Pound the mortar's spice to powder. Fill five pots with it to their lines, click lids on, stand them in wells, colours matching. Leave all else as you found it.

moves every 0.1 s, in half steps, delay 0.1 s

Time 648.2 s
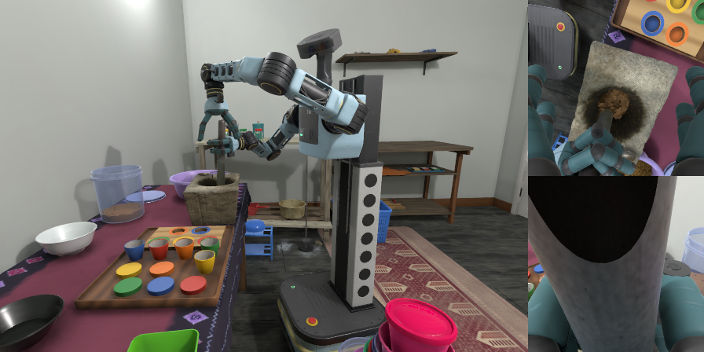C514 R445534513432505426426500568000t519513614i519483584m481480581r481510603e507552623 L459523492508598480407500464112t519566631i519434631m481434631r481566631e510477449

Re489490504
Rm500498505e490492503
Re489490504
R504498499e491492505
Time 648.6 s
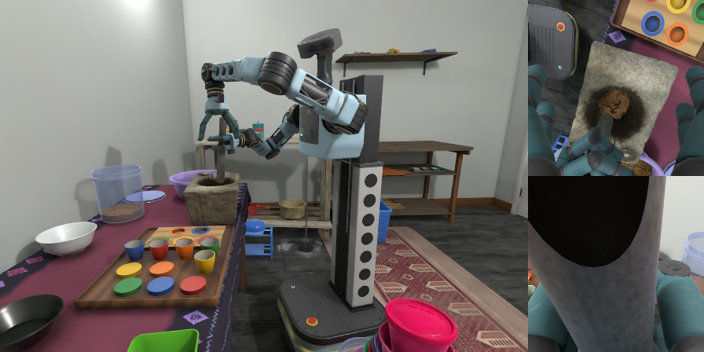C514 R445533513432504426426500568000t519513614i519483584m481480581r481510603e507552623 L459523492508598480407500464112t519566631i519434631m481434631r481566631e510477449

R494592508e543530503
R481720521e615582478
R481664525e577548496
R486468521e466452530
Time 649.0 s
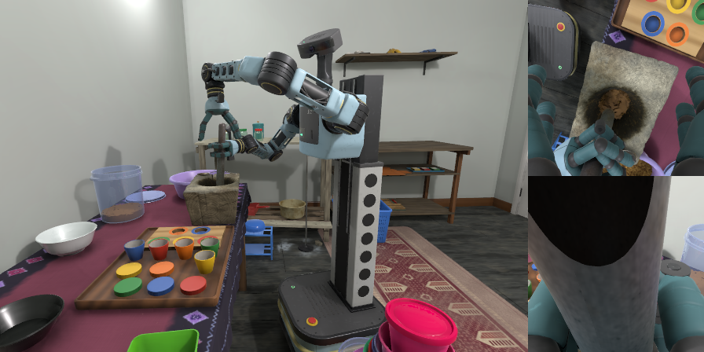C514 R443552515432504426426500568000t519513614i519483584m481480581r481510603e519561621 L460523492507598481407500464112t519566631i519434631m481434631r481566631e510477449

R490412516e429426542
R486538509r500508488e498500501
R488620502i500494500r500508488e537538478
R483500493i500495501e472486497
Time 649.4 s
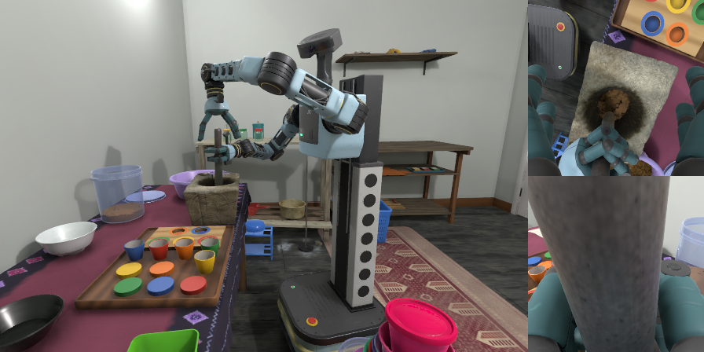C514 R440551517432504426426500568000t519513614i519483584m481480580r481510603e517559622 L459523492508598480407500464112t519566631i519434631m481434631r481566631e510478449

R480372490i500494500e407424517
R474432490i500494499e440462503
R475578487m500498504e512532467
R482652485e549568449
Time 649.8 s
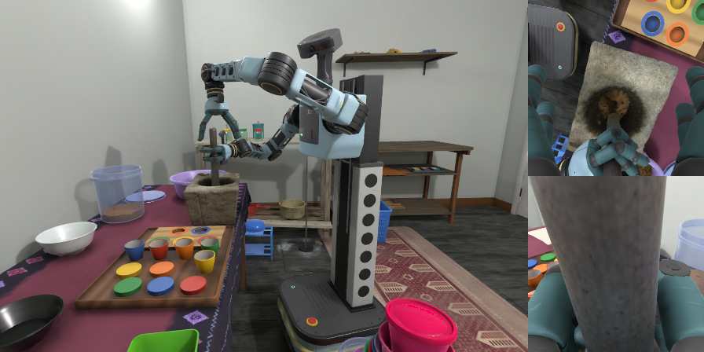C514 R435545515432505427426500568000t519513614i519483584m481480580r481510603e510556621 L459523492508598480407500464112t519566631i519434631m481434631r481566631e510477449

R488500481i500495501e478498484
R495374478i500494499e416432512
R493464477e462482493
R498596475e527542460
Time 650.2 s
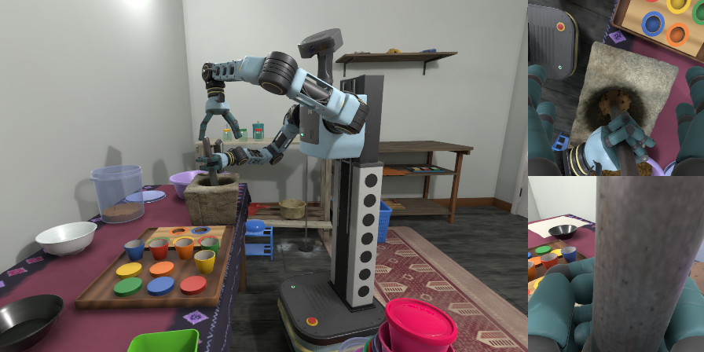C514 R432546512432504427426500568000t519513614i519483584m481480580r481510603e506555618 L459523492508598480407500464112t519566631i519434631m481434631r481566631e510477449

R506532473e495514477
R514398470e436454497
R515472468r500508488e475492487
R517596469e540546460
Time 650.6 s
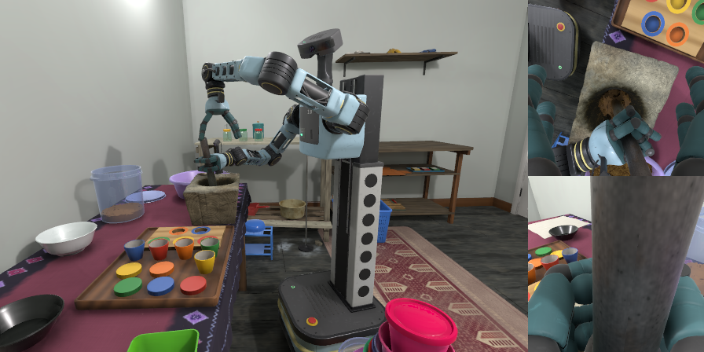C514 R432546508432504427426500568000t519513614i519483584m481480580r481510603e504557614 L459523492508598480407500464112t519566631i519434631m481434631r481566631e510477449

R516528478e505514484
R517394486m500497504e442452510
R508468493e480486504
R511594494e546538479
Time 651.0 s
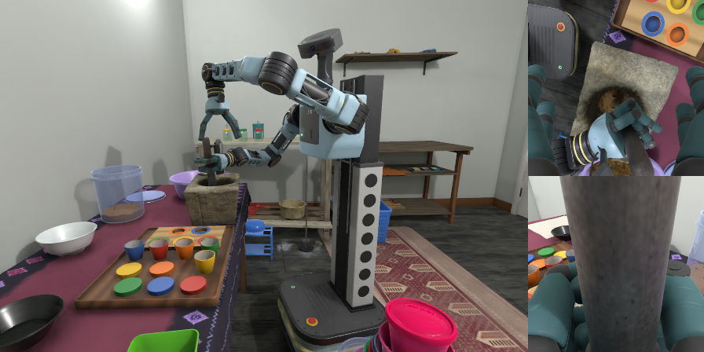C514 R433545504432504427427500568000t519513614i519483584m481480580r481510603e504558612 L460523492508598480407500464112t519566631i519434631m481434631r481566631e510477449

R511530496i500494500e508506499
R513396496e442446516
R507470496i500494499e480484509
R509594495m500497503e544538481
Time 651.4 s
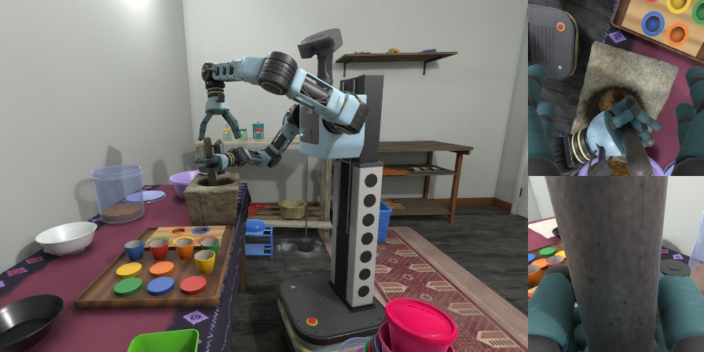C514 R434546504432505427426500568000t519513614i519483584m481480580r481510603e504558612 L460523492507598480407500464112t519566631i519434631m481434631r481566631e510477449

R511530496i500494500e508508499
R516396497e442448516
R511468496i500494499r500508488e482484508
R513594494e549538482
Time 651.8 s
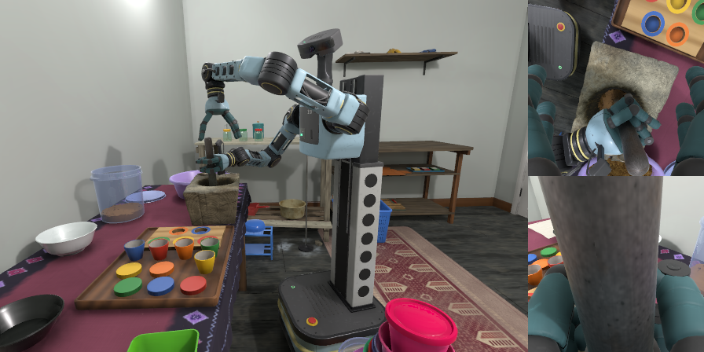C514 R435546503432504427427500568000t519513614i519483584m481480580r481510603e504558611 L460523492507598480407500464112t519566631i519434631m481434631r481566631e510477449

R517530494i500494500e511508501
R524396496e445450518
R522468495i500494499e487486511
R527594498e558540490
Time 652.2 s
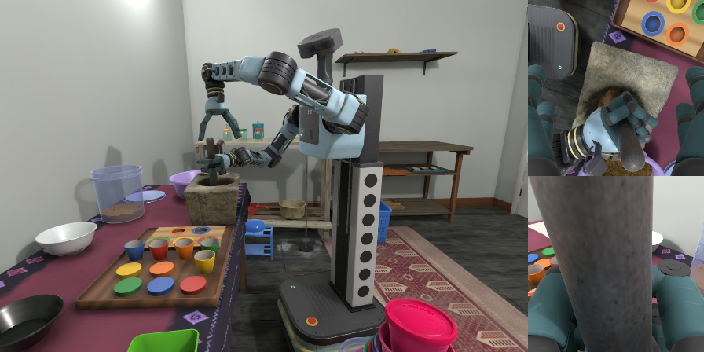C514 R437546502432504427426500568000t519513614i519483584m481480580r481510603e504559611 L460523492508598480407500464112t519566631i519434631m481434631r481566631e510477449

R534528514503500497500i500494500e525508519
R547392529i500495501e463446550
R546456540i500494499e505472555
R548604539i500495501m500496503e592530525
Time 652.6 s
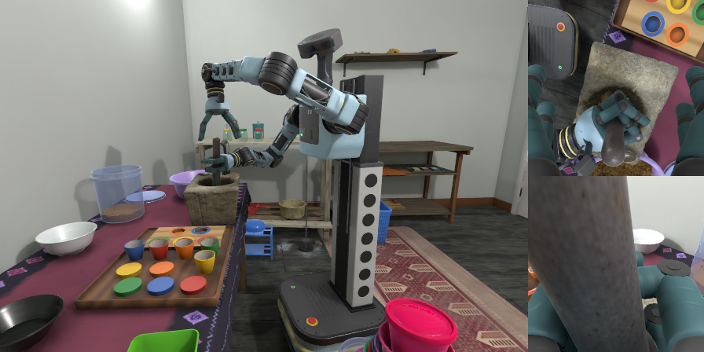C514 R442545505432504427427500568000t519513614i519483584m481480580r481510603e508558616 L460523492508598481407500464112t519566631i519434631m481434631r481566631e510477449

R538558532e550510532
R525398519i500496501e449442537
R510446511e463464529
R504588505e548528491
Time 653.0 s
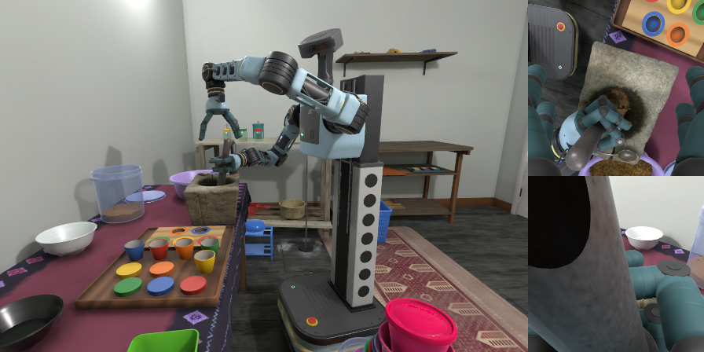C514 R447546510432504427427500568000t519513614i519483584m481479580r481510603e511558620 L460523492507598480407500464112t519566631i519434631m481434631r481566631e510477449

R502562512e528510508
R502400520m500497504e440434536
R495428531r500508488e451442545
R488578529e542516505
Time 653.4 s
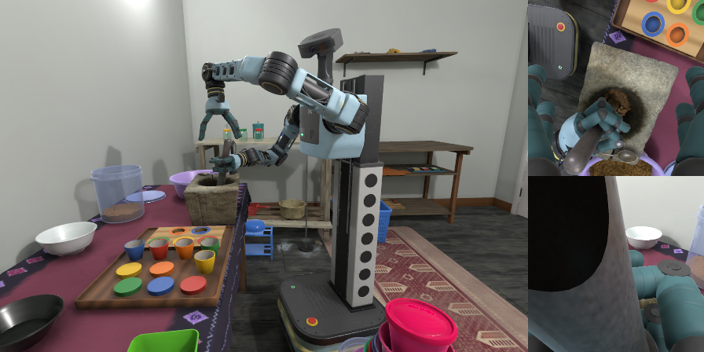C514 R446546512432503427427500568000t519513614i519483584m481479580r481510603e511555623 L460523491507598481407500464112t519566631i519434631m481434631r481566631e510477449

R487600525m500498505e544520505
R481444519e454444527
R482332516m500499506e391382548
R487336513505500496500r500508488e400390541
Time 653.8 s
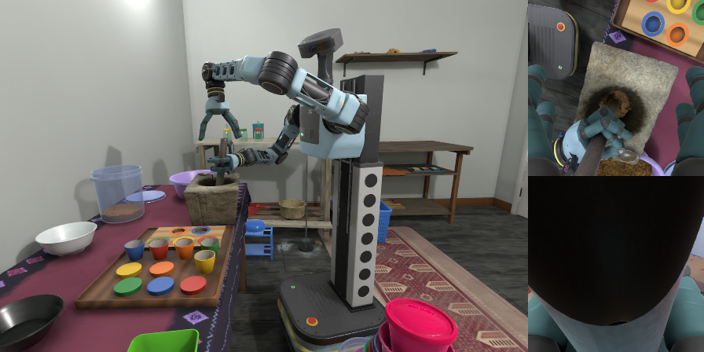C514 R442549515432504426426501568000t519513614i519483584m481479581r481510604e510553625 L460523491507598481407500464112t519566631i519434631m481434631r481566631e510478449

R502402508m500499506r500508488e442428523
R509460501e476470510
Re487484504
Re489488504
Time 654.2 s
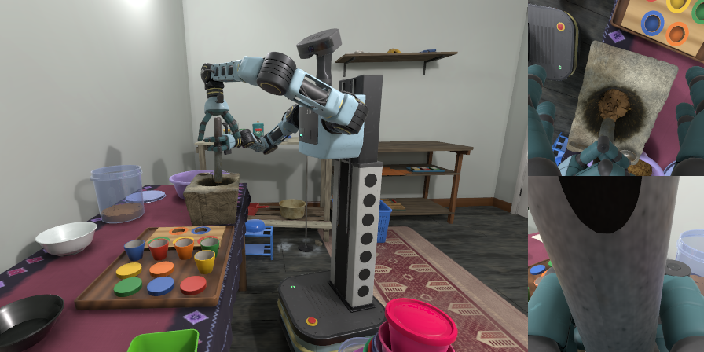C514 R441533517432505426426501568000t519513614i519483584m481480581r481510604e504546627 L460523492507598480407500464112t519566631i519434631m481434631r481566631e510477449

Re490488503
Rm500499507e492490502
Re492490502
Rm500500507e490490503
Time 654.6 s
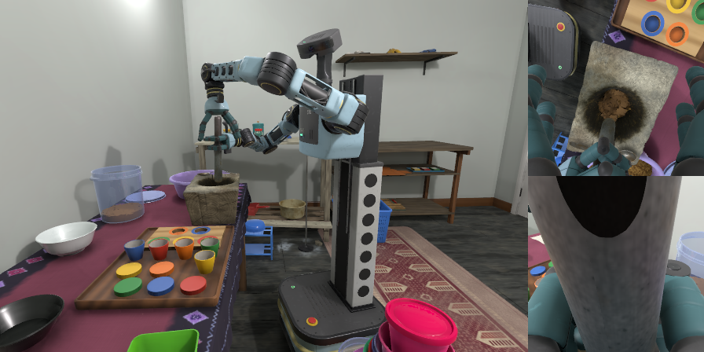C514 R441533516432504426426501568000t519513614i519483584m481480581r481510603e504546627 L459523492508598480407500464112t519566631i519434631m481434631r481566631e510477449

R495534497e504510499
R469658495504500499500r500508488e554578466
R455718496506500498500e580610441
R465576496505500496500m500499506r500508488e510530478
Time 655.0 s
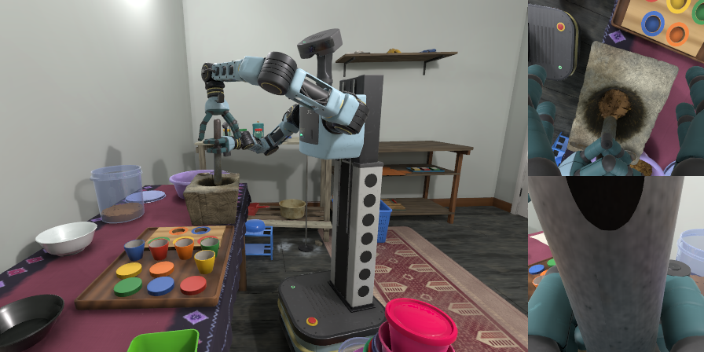C514 R438545516432504426426500568000t519513614i519483584m481480581r481510603e511556623 L460522492507598480407500464112t519566631i519434631m481434631r481566631e510478449

R487406498e435432519
R497456499i500494499e459460515
R501606497m500498505e541544470
R501576491r500508488e524538477
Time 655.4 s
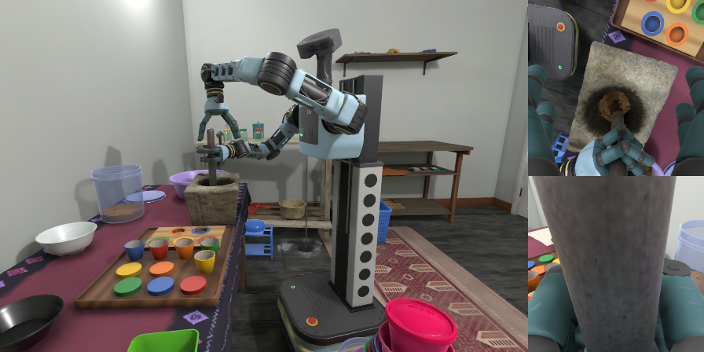C514 R434546515432504426426500568000t519513614i519483584m481480580r481511603e510555622 L459523492507598480407500464112t519566631i519434631m481434631r481566631e510477449

R497408484i500495501m500497504e442452504
R496420480i500494499e441456504
R490572476e516536459
R499586477m500497503e519536469
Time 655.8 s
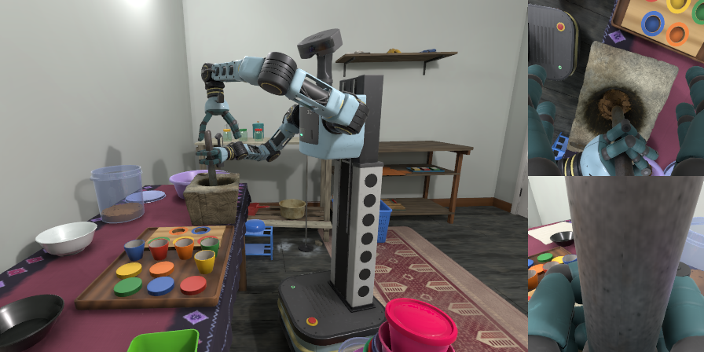C514 R432545513432505426426500568000t519513614i519483584m481480580r481511603e507556619 L459523492508598480407500464112t519566631i519434631m481434631r481566631e510477449

R501428483i500494500e448456502
R505422488i500494499e448452515
R503566491e524532477
R508582493m500496503e527532485
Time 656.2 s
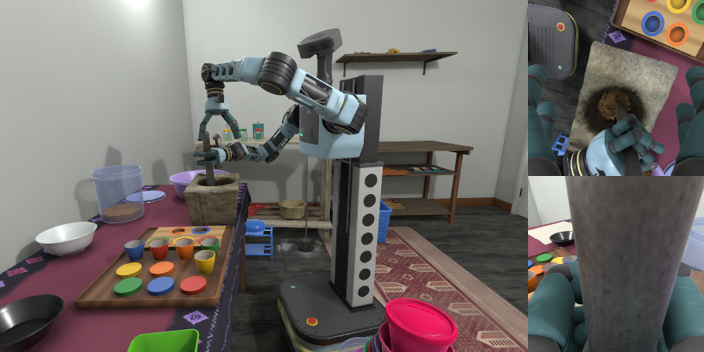C514 R431546510432504426426500568000t519513614i519483584m481480580r481511603e506556617 L459523492508598480407500464112t519566631i519434631m481434631r481566631e510477449

R507424496e454452515
R506420498m500496502e452450522
R503566497e529530480
R509582495e529532486
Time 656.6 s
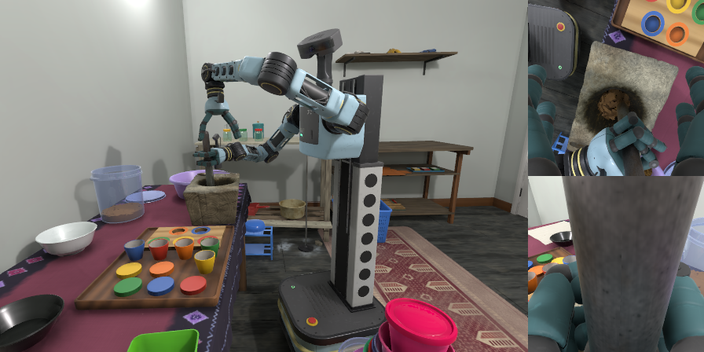C514 R431546509432505426426500568000t519513614i519483584m481480580r481511603e505556616 L459523492508598480407500464112t519566631i519434631m481434631r481566631e510477449

R510424493i500494500e455452510
R508420491i500494499e451452516
R505566488e529534474
R513580487e529536480
